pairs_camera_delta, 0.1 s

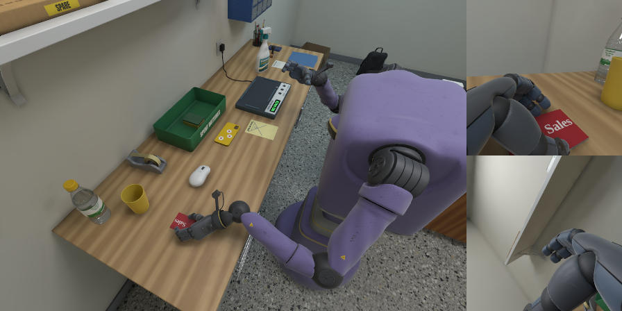R 239 -300 803, -36 58 -73, -84 -55 -2, 83, tips 17 -11 104, 26 92 107, 7 92 107. L -166 240 745, -70 12 70, 55 -54 64, 47, tips 21 -9 106, 26 -71 107, 7 -71 107. Camera 1592, 2 -65 -76

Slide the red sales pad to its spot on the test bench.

R: position x=-1 y=+0 z=+0 rotation rx=+0.0 ry=+0.0 rz=+0.0 | L: position x=+25 y=+35 z=-22 rotation rx=-0.4 ry=+0.5 rz=-1.1 grip=-15 thumb thumb_x=-4 thumb_y=-8 thumb_z=-1 index index_x=+0 index_y=+6 index_z=-1 middle middle_x=+0 middle_y=+3 middle_z=+0
